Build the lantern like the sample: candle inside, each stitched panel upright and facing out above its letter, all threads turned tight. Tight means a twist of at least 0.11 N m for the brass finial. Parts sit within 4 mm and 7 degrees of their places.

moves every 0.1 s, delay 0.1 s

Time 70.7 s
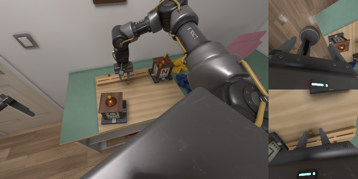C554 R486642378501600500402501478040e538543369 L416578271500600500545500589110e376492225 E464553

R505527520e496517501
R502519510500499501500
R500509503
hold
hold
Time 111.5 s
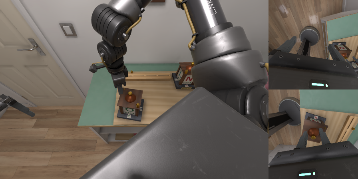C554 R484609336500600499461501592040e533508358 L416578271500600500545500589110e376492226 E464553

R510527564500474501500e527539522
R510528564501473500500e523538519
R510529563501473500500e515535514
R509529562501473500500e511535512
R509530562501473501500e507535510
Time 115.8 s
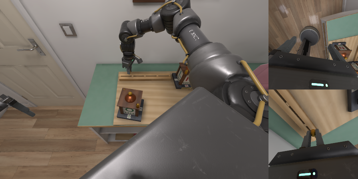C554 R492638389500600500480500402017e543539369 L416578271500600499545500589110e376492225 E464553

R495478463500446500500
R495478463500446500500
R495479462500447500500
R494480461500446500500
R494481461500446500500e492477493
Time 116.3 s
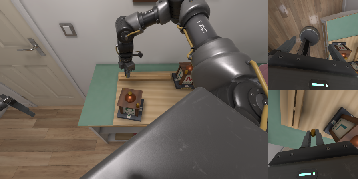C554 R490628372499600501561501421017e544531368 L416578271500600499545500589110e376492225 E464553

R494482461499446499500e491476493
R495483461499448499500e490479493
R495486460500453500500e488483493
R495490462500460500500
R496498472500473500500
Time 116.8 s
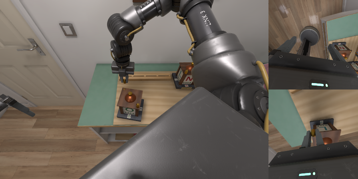C554 R487620352500600500600500499017e540520364 L416578271500600499545500589110e376492225 E464553

R497504482499486500500
R499505492
hold
hold
R500500500
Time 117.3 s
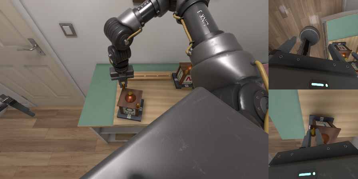C554 R486620345500600499598500517017e536519363 L416578271500600499545500589110e376492225 E464553

hold
R500502500500496500500
R500506501501489500500
R500509501501488500500
R500509500500493499500
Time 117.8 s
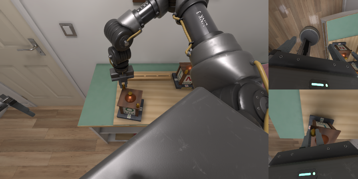C554 R486622346500600500596500526017e535520363 L416578271500600500545500589110e376492225 E464553

R500508500
R500507500500500500500
R500505500
R500503500500500501504
hold
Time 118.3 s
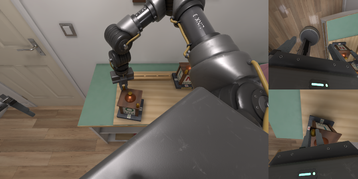C554 R486625346500600500595500530017e534523364 L416578271500600500545500589110e376492225 E464553

R499501500500500500500
hold
hold
hold
R500501500500525500500
R500501500500550500500e501502501
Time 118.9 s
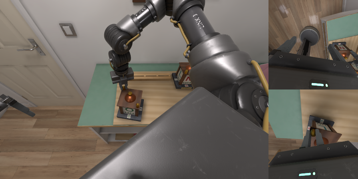C554 R486625346500600500595500530017e534523364 L416578271500600500545500589110e376492225 E464553

R500501500500562500500
R500501500500563500500
R499501500500564500500
R499501500500564500500e500504501
R499501500500563500500
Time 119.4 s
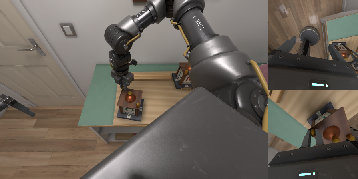C554 R486625346500600500569500428017e535525365 L416578271500600500545500589110e376492225 E464553

R499501500500564500500
R499501500500564500500e502505502
R499501500500564500500
R499501500500564500500
R499501500500564500500e501504501
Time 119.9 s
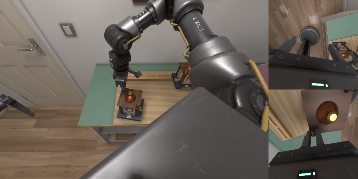C554 R486626346500600500466500406017e536528366 L416578271500600500545500589110e376492225 E464553

R499501501500564500500
R499501501500564500500
R499501501500564500500e501504501
R499500501501564500500
R499500501501563500500
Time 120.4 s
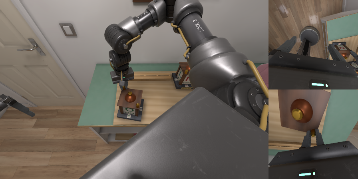C554 R486625346500600500401500490017e536529367 L416578271500600500545500589110e376492225 E464553

R499500501500563500500
R499500501500564500500e500505501
R499500501500565500500
R499500501500564500500e501502501
R499500501500563500500
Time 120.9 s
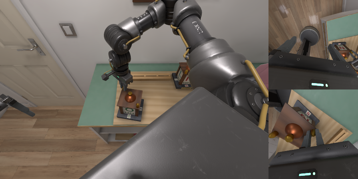C554 R486626346500600500438500578017e537532367 L416578271500600500545500589110e376492225 E464553

R500500501500564500500
R500500501500563500500e502504501
R500500501500556500500
R500500501500544500500
R500500501500526500500
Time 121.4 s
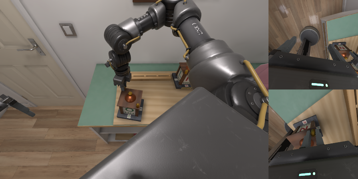C554 R486626346500600500540500592017e537533367 L416578271500600500545500589110e376492225 E464553

hold
hold
R499500500500500500500
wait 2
R500500500500499500510
hold
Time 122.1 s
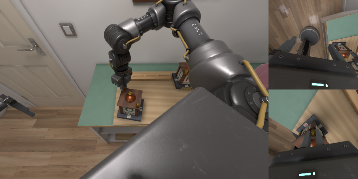C554 R486626346500600500560500580017e537534368 L416578271500600500545500589110e376492225 E464553

R500500500500500500500
R500500500
R500500500500490500500
R500500500500472500500e499496499
R500500500500455500500
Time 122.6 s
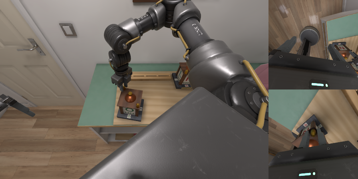C554 R486626346500600500556500583027e537534368 L416578271500600500545500589110e376492225 E464553

R500500500500444500500
R500500500500439500500e499495499
R500500500500437500500
R500500500500437500500
R500500499500436500500e498496499
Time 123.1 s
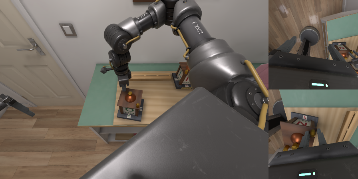C554 R486625346500600500455500589027e537532367 L416578271500600500545500589110e376492225 E464553

R500500500500436500500
R500499500500436500500e500492499
R500500500500437500500
R500500500500436501500
R500500500500437501500e500496499
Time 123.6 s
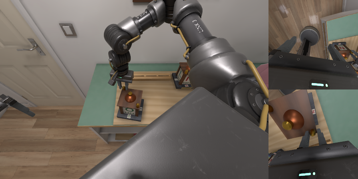C554 R486626346500600500400500498027e536530366 L416578271500600500545500589110e376492225 E464553

R501499500500437500500
R500499499500437500500
R500500499500436500500e498495498
R500500500500436500500
R500500500500436500500
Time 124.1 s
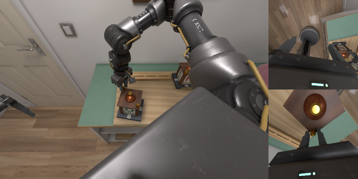C554 R486626346500600500448500415027e536528366 L416578271500600499545500589110e376492225 E464553

R500500500500436500500
R500500500500436500500e499494499
R500500500500437500500
R500500500500437500500
R500500499500443500500e498495498
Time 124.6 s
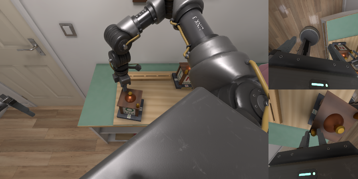C554 R486626346500600500554500416027e534525365 L416578271500600500545500589110e376492225 E464553

R500499500500456500500
R501499500500471500500
R500500500
R500500500500496500500
hold
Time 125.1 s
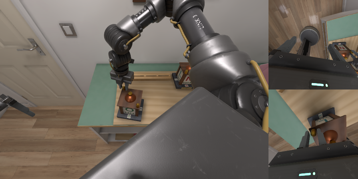C554 R486625346500600500595500468027e534524365 L416578271500600500545500589110e376492225 E464553

R500500500
R500500500500500500484
hold
hold
hold
hold
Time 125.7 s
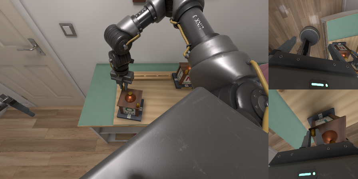C554 R486626346500600500595500469017e534524365 L416578271500600500545500589110e376492225 E464553

hold
R499500500500504501493
R499500500500519501504
R499500500500537500500
R499500500500551500500e501502501
R499500500500559500500
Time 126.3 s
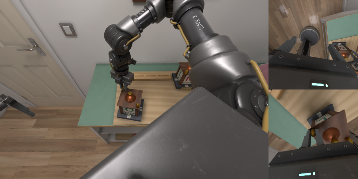C554 R486626346501600500579500439017e534525365 L416578271500600500545500589110e376492225 E464553

R499500500500564500500
R499500500500564501500e504503502
R499500500500564501500
R499500500500564500500
R499500500500565500500
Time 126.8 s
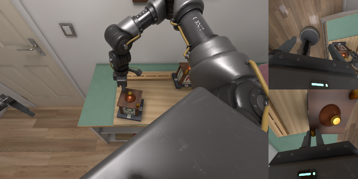C554 R486626346500600500493500400017e535526365 L416578271500600500545500589110e376492225 E464553

R499500501500564500500e501503501
R499500501500563500500
R499500501501564500500
R499499501501565500500
R499499501500564500500e502502501
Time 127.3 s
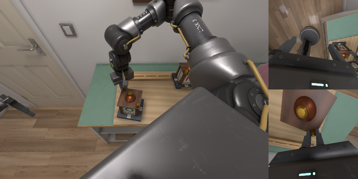C554 R486626346500600500407500463017e536529367 L416578271500600500545500589110e376492226 E464553

R499499501500563500500
R499499501500563500500
R499499501500565500500e502503501
R499499501500565500500
R500499501500564500500
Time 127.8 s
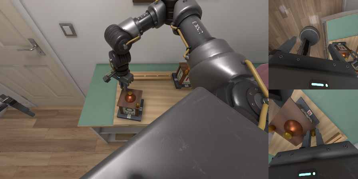C554 R486626346500600500426500568017e537531367 L416578271500600500545500589110e376492225 E464553

R500499501500564500500e502504501
R500499501500564500500
R500499501500562500500
R500499501500552500500e500501500
R500499500500539500500
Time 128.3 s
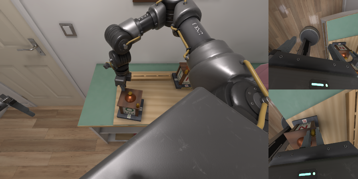C554 R486626346500600500527500596017e538534368 L416578271500600500545500589110e376492225 E464553

R500499500500521500500
R500499500500508500500
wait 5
R500498500
hold
hold
R500498500500500500510
hold
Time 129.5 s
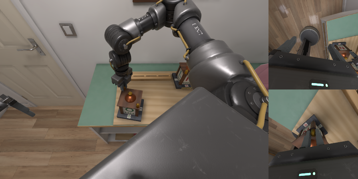C554 R486626345500600500559500580017e538534367 L416578271500600499545500589110e376492225 E464553

hold
R500499500
R500500500500490500500
R500500500500473500500
R500500500500455500500
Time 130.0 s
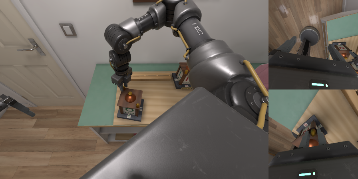C554 R486625346500600500552500586027e538534367 L416578271500600500545500589110e376492225 E464553

R500500499500444500500e499495499
R500500499500439500500
R501500500501436500500
R500500500501436500500e498495499
R500500500500437500500
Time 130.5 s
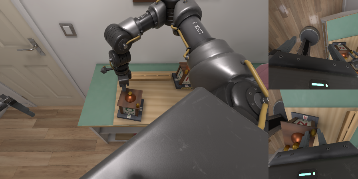C554 R486625346500600500455500589027e537532367 L416578271500600500545500589110e376492225 E464553

R500500500500437500500
R500500500500436500500e498495498
R500500500500436500500
R500499500500436500500
R500499500500436500500e499495499
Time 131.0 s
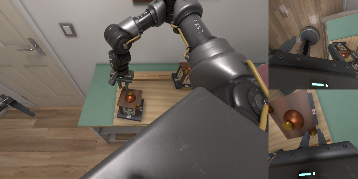C554 R486625346500600500400500498027e536529366 L416578271500600499545500589110e376492225 E464553

R500500500501437500500
R500500500500437500500
R500500499500436500500e498494498
R500500500500437501500
R501500500500436500500
